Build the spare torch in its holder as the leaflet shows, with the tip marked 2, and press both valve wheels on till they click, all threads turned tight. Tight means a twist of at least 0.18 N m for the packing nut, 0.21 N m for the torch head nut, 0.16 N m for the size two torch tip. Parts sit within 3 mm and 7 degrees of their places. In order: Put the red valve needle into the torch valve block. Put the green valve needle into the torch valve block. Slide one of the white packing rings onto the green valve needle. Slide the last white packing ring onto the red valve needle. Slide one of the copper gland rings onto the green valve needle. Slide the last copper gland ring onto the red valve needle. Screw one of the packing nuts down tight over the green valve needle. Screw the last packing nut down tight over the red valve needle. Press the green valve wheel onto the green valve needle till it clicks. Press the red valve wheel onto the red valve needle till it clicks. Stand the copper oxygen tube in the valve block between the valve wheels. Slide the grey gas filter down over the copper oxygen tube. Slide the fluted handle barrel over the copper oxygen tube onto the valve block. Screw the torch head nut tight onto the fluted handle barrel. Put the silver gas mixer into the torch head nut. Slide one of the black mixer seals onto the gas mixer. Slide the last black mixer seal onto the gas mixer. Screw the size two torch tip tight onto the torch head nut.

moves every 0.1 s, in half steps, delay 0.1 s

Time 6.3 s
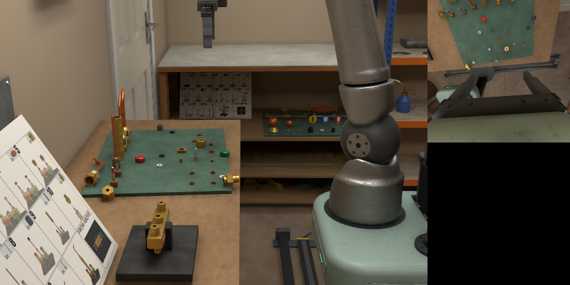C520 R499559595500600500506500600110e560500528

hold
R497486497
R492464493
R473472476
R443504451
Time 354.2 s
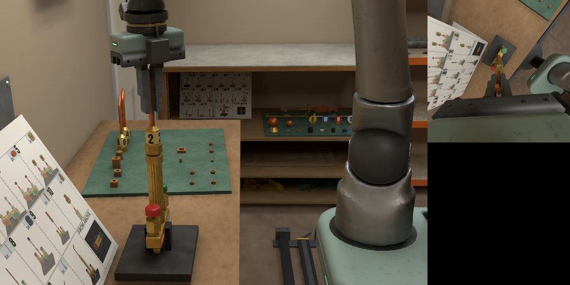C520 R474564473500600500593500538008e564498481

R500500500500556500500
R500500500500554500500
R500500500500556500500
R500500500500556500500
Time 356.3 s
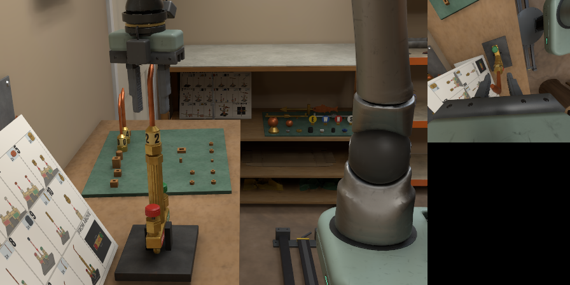C520 R474564472501600500596499473036e564498478

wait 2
R500476500
R500450500
R500426500
R500414500
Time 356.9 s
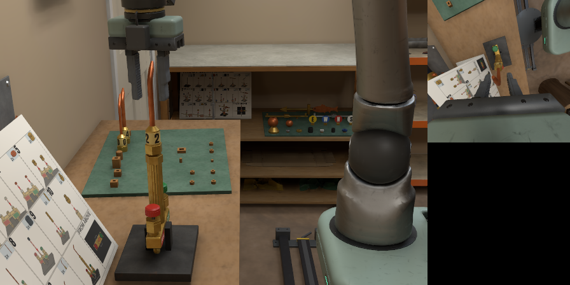C520 R474552472501600500596499473036e564498480

R508410501
R521416504
R547444511
R569474516
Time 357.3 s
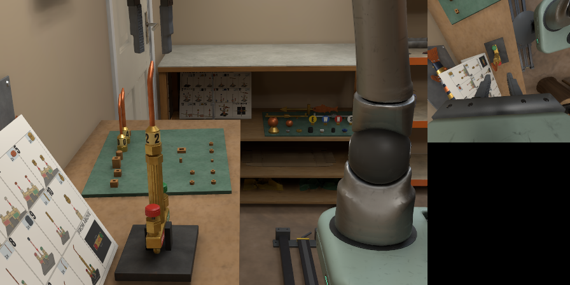C520 R480538473501600500596499473036e567497487

R568488517
R553492511
R531496503
R511500501500500500500
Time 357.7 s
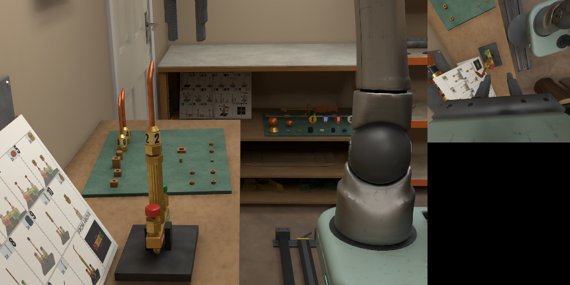C520 R492535476501600500596499473036e573498508

hold
R500500500
hold
hold
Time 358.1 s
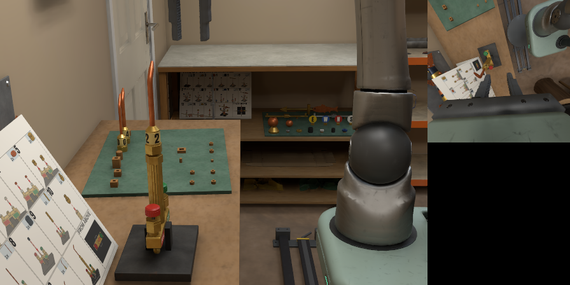C520 R491536476501600500596499473036e573498508

hold
hold
hold
hold
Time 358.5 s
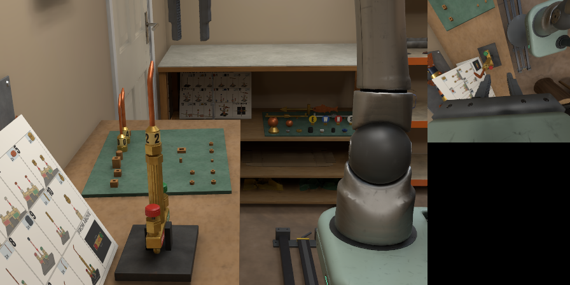C520 R491536476501600500596499473036e573498508

hold
hold
hold
hold
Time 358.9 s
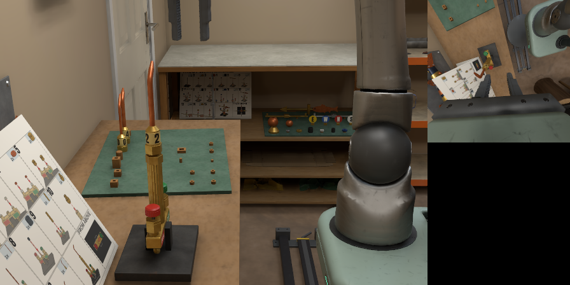C520 R491536476501600500596499473036e573498508

done
